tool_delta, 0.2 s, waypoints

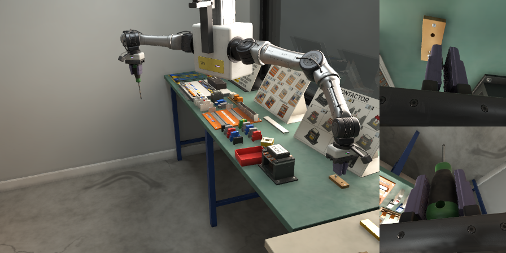R -324 449 1810, 0 100 0, -92 0 38, 31. L 512 693 1086, -1 100 0, -96 -1 -27, 8. Base. Camera 763, -3 40 92, 100 7 0

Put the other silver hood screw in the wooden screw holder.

R500500499500500500469 L514484524501501502492
